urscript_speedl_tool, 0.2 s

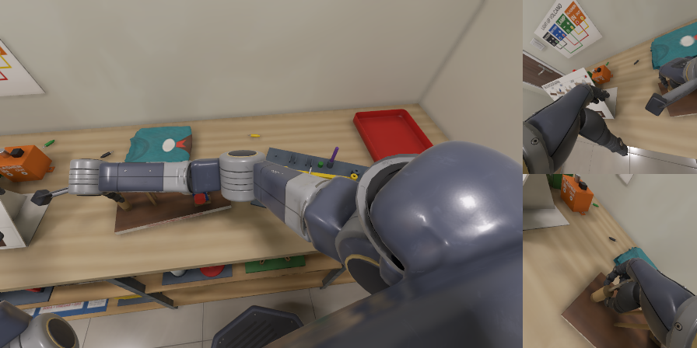R -419 578 353, -6 100 -3, -50 0 87, 8, tips 6 30 125, 23 62 125, 7 45 70, -10 42 62, -22 40 56. L -525 416 214, 0 100 0, 57 0 -82, 96, tips 15 12 123, 21 -106 124, 4 -106 125, -13 -107 122, -28 -104 102. Base. Camera 674, 0 80 60, 100 0 0

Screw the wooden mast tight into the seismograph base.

speedl(in_tool([0.000, 0.000, 0.000, 0.00, 0.00, 0.00]), a=5) # right
rq_move(254) # right
set_thumb([0.013, 0.002, -0.006]) # right
set_index([-0.017, 0.002, -0.001]) # right
set_middle([0.000, 0.000, 0.000]) # right
set_ring([0.000, 0.000, 0.000]) # right
set_little([0.000, 0.000, 0.000]) # right
speedl(in_tool([0.000, 0.000, 0.000, 0.00, 0.00, 0.00]), a=5) # left
rq_move(0) # left
set_thumb([0.000, 0.000, 0.000]) # left
set_index([0.000, 0.000, 0.000]) # left
set_middle([0.000, 0.000, 0.000]) # left
set_ring([0.000, 0.000, 0.000]) # left
set_little([0.000, 0.000, 0.000]) # left
set_base([0.000, 0.000, 0.00])
